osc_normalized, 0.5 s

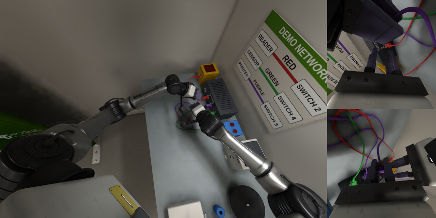R 535 94 109, 46 62 -64, 0 71 70, 15. L 591 121 131, 50 -61 -61, 0 71 -70, 25. Base. Head 40 65. Camera 207 39 709, 32 27 -91, 64 -77 0

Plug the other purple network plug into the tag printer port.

[-0.283, -0.540, 0.037, -0.478, 0.083, -0.423, 1.00, -0.335, 0.193, 0.204, 0.314, -0.010, -0.097, 0.48, 0.000, 0.000, 0.000, 0.000, 0.000]
